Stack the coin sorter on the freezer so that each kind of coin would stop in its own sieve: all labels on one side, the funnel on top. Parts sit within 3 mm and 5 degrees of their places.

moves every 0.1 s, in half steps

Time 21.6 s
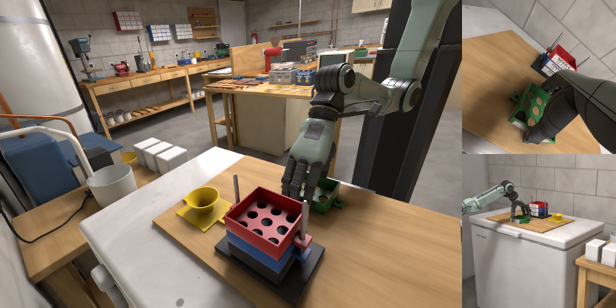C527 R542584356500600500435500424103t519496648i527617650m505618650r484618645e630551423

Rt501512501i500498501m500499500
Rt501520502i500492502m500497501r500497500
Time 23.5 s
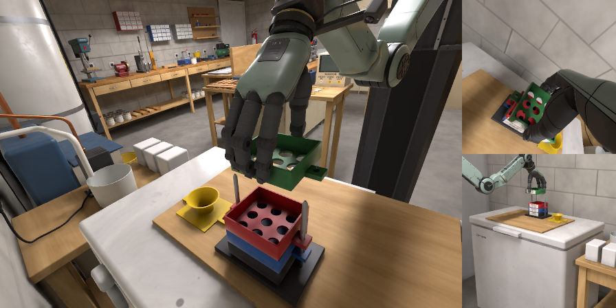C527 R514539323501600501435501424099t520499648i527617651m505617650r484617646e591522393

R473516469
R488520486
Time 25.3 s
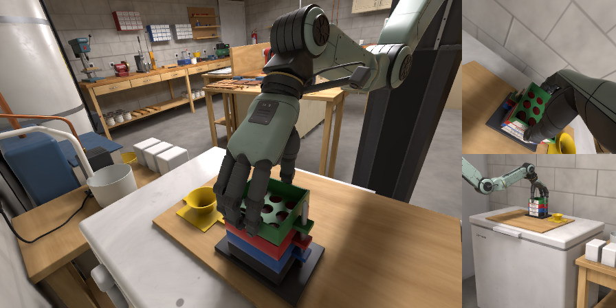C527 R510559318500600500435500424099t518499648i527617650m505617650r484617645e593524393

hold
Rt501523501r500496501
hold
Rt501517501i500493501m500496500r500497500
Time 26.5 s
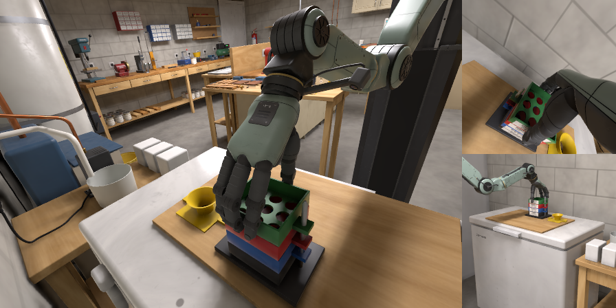C527 R510559318499600500435500424112t518492648i527623650m505622650r484622645e593524393

Rt501498500i500501500m501500500
R500498500t501499500i500502499m500501500r500501500
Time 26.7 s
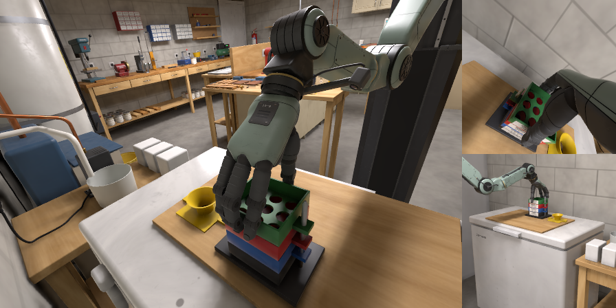C527 R510559318499600500435500424113t519491648i527624650m505622650r484622645e593524393

R500486502t501496499i500502499m500504500r500505500
R498470504500502500500t500503500i500501500m500498500r500498500
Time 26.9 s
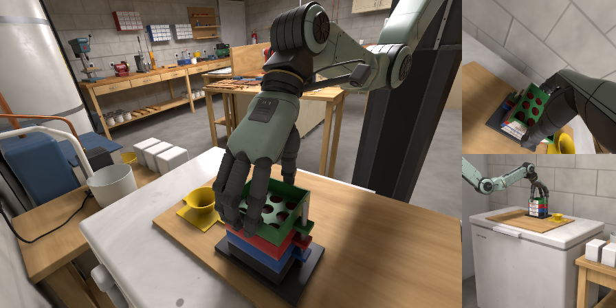C527 R510557319500600500435500424115t519489648i527622650m505624650r484625645e593524393

R486456512500504500500t500508501i500501500m500495500r500495500
R475452525500508500500m500495500
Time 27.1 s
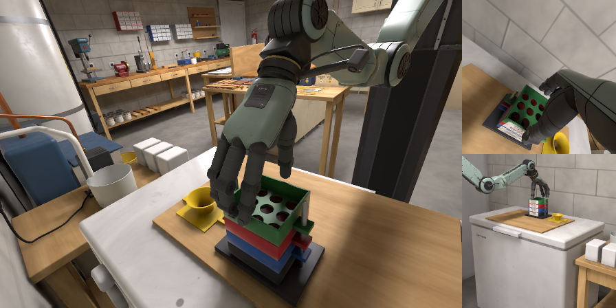C527 R508553320499600500434500425110t519493648i527624650m505621650r484621645e592523393

R457470543500512500500t500505500m500495500r500495500
R441492555500516500500t500502500m500495500r500496500
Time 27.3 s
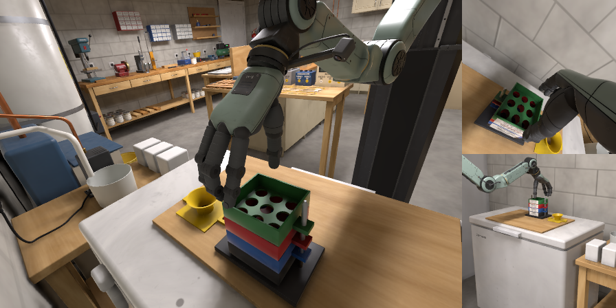C527 R504549324499600500430499428104t520497649i527623650m505618650r484618645e589521394

R433510562500518500500t500504501i500498501m500499500
R433526564500518500500t500499500i500499500m500499500
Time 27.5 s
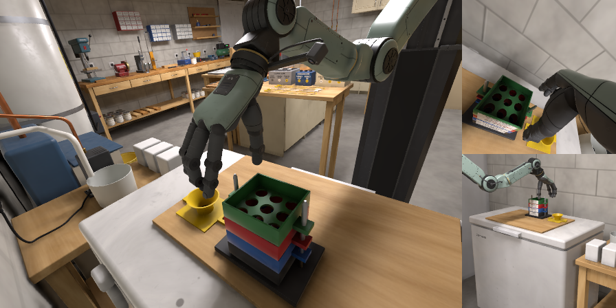C527 R495551332500600500424500434100t520499649i527621650m505616650r484616645e586520397

R439542559500516500500t500499500i500497500m500499500r500499500
R445552553500514500500i500497499m500498500
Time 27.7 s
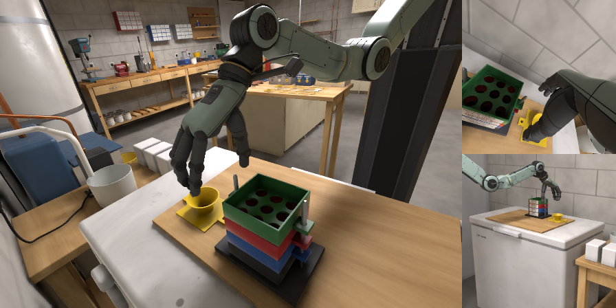C527 R488556339500600500421500439100t520498649i527619650m505615650r484615645e584519400

R449560549500514500500i500496500
R453562543500514500500i500496500
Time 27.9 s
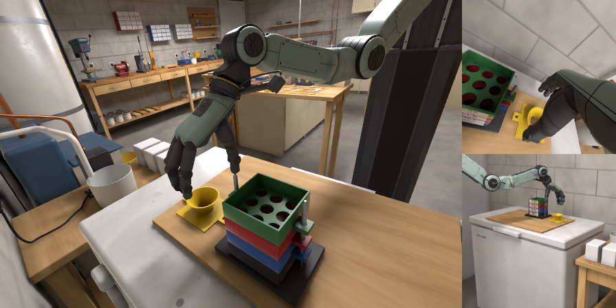C527 R483563344501600500418501443099t520498649i527617650m505614650r484615645e581518402

R463554535500510502500t500506501m500498500
R471542529500508502500t500500499i500499500m500499500
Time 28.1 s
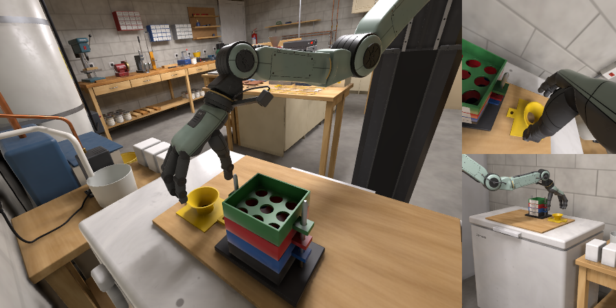C527 R479568348501600500416501446094t520500649i527615650m505613650r484615645e580517403

R480528518500506502500t500501500i500499500
R488516512t500497499m500501500
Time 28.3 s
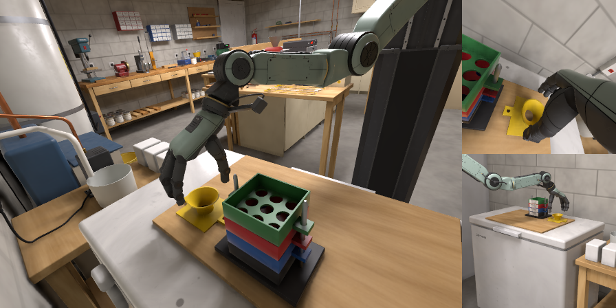C527 R477571349501600500415501448095t520500649i527614650m505613650r484615645e578516404

R496508506
hold
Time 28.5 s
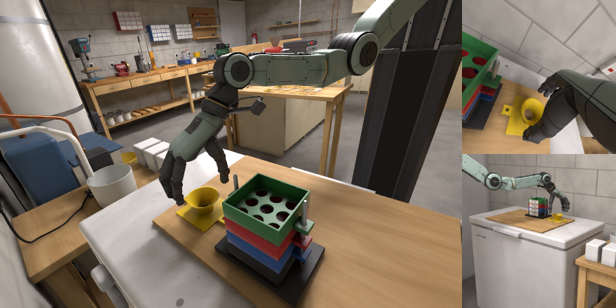C527 R476572350500600500415500448096t520498649i527614650m505614650r484615645e578515405

hold
R500514498
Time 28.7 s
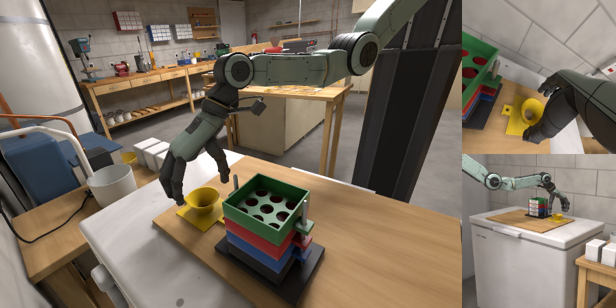C527 R476572350500600500415500448097t520498648i527614650m505614650r484615645e578516404

R500532500t500503500i500499500m500498500r500498500
R502544500t500507500i500496500m500495500r500494500
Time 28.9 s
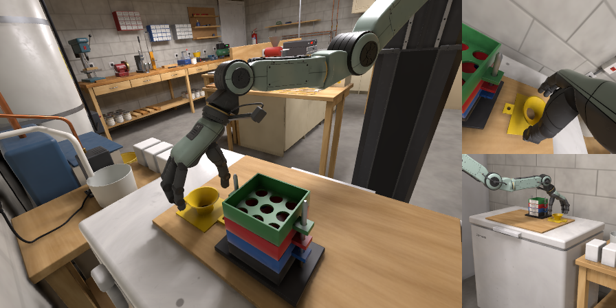C527 R476576350500600500415500448094t520500648i527613650m505613650r484614645e578515404

R502546500t500509500i500493500m500492500r500491500
R502536500t500510500i500490500m500490500r500490500
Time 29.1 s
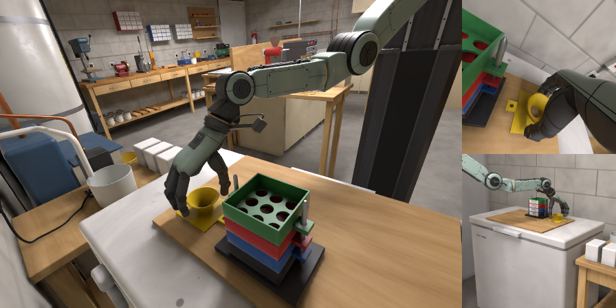C527 R476581350501600500415500448083t520506648i527608650m505607650r484607645e578515404

R500522500t500511500i500490500m500489500r500490500
R500510500t500505500i500490500m500494500r500495500
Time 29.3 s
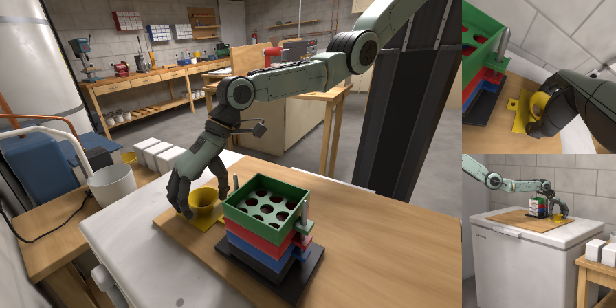C527 R476583350500600500415500448069t520512648i527601650m505600650r484601645e578515404

Rt500504500i500496500m500495500r500495500
Rt500499500i500501500m500499500r500496500
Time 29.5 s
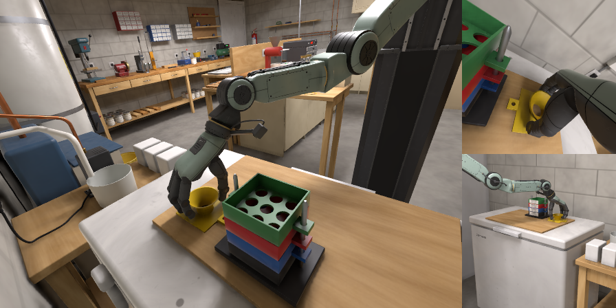C527 R476583350500600500415500448066t520514648i527598650m505598650r484599645e578515404

Rt500505500i500499500m500498500r500494500
Rt500511499i500494499m500497499
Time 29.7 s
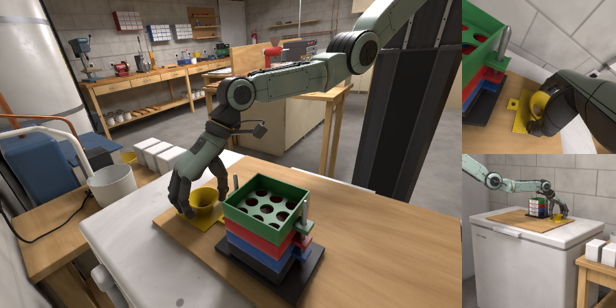C527 R476583350500600500415500448063t520516648i527598650m505598650r484595645e578515404

Rt500501500i500499500m500499500r500499500
Rt500498500i501500500m500496500r500497500
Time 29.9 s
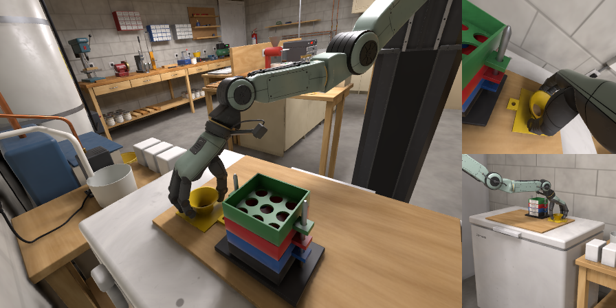C527 R476583350500600500415500448060t520518648i527597650m505596650r484594645e578515404

Rm500493500r500495500
Rm500490500
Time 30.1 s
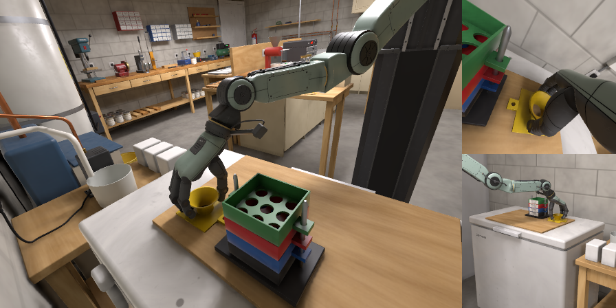C527 R476583350500600500415500448060t520516648i528597650m505593650r484592645e578515404

Rt500505500i499497500m500501500r500498500
Rt501514499i499492500m500501500r500499500
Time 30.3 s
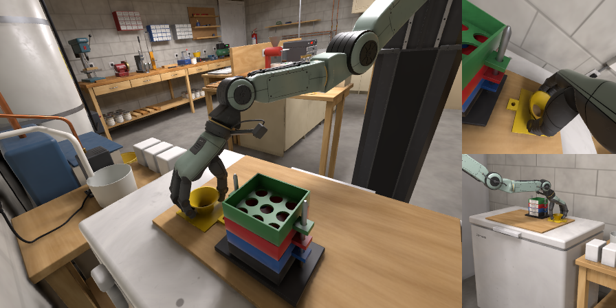C527 R476583350500600500415500448057t520517648i528596650m505589650r484590645e578515404

Rt501521498i499488499m500498499
Rt501519497i500488498
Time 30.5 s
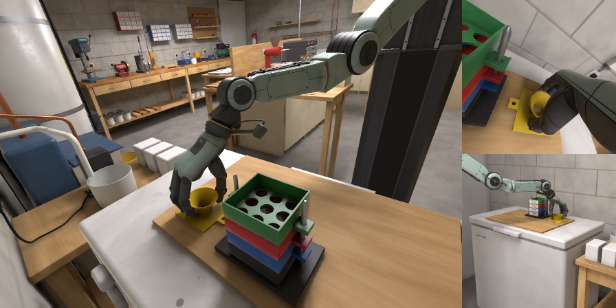C527 R476583350500600500415500448051t520523648i527595650m505591650r484589645e578515404

Rt501518497i500485498m500494499r500499500
R500498500r500498500
R500492500
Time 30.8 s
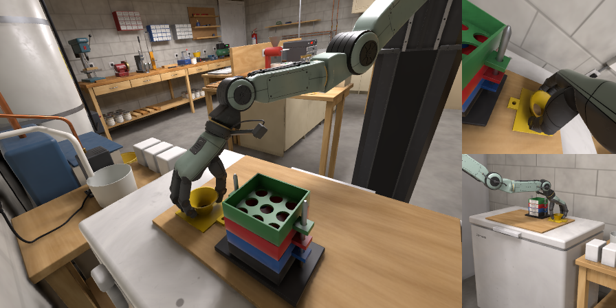C527 R476583350500600500415500448049t520524648i528594649m505590650r484588645e578515404

R500476500
R502458500
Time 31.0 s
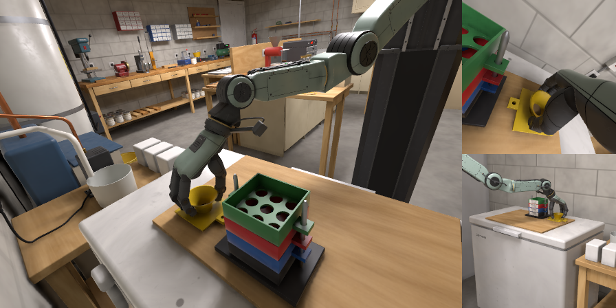C527 R476582350500600500415500448049t520524648i528594649m505590650r484588645e578515404

R504432496
R508410492
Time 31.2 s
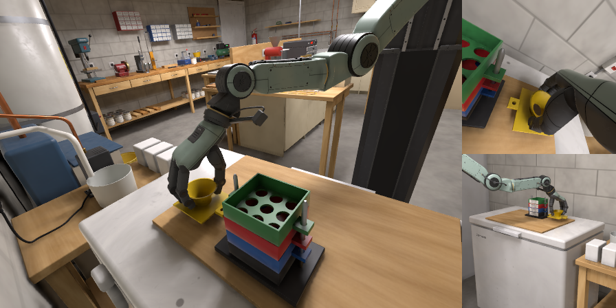C527 R477577350500600500415500448049t520524648i528594649m505590650r484587645e579516404

R510396490
R514394486
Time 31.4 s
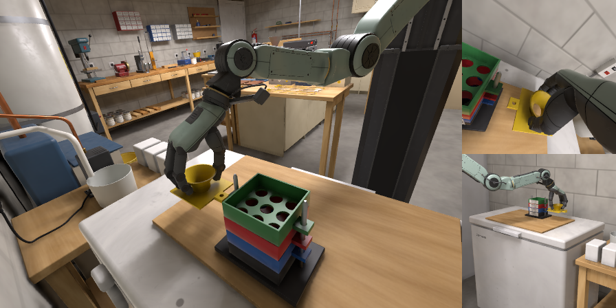C527 R478566349500600500415500448049t520524648i528594649m505590650r484587645e579516404

R516394484
R522398479
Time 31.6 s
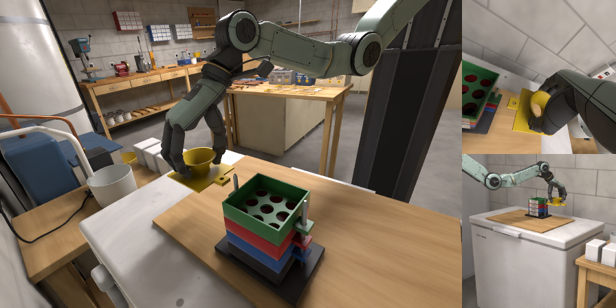C527 R480552347500600500415499448049t520524648i528594649m505590650r484587645e579515403

R535416465
R551440449
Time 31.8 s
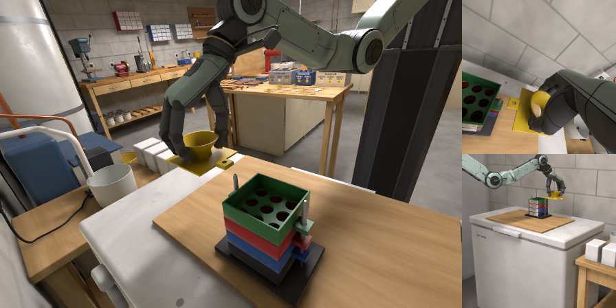C527 R483542344500600499414499448049t520524648i528594649m505590650r484587645e579514400

R566470432
R574494426
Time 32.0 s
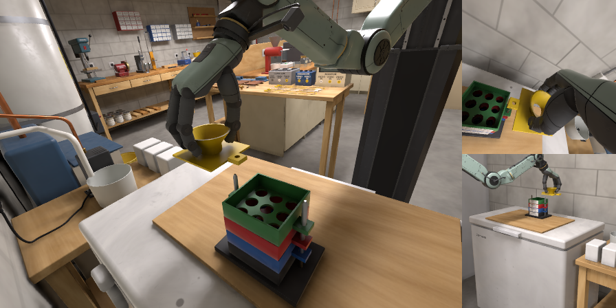C527 R490538337500600499414499448049t520524648i528594649m505590650r484587645e582515396

R576506424
R572506428
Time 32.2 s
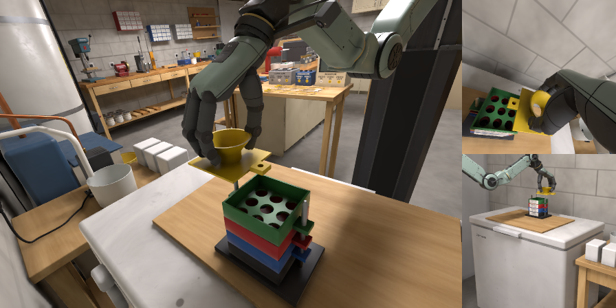C527 R499539329500600500414500448049t520524648i528594649m505590650r484587645e587518392

R561506441
R547506455
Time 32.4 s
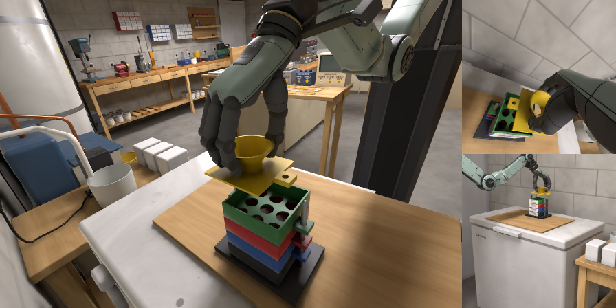C527 R506540322500600500415500448049t520524648i528594649m505590650r484587645e591519389

R529510471
R514516488
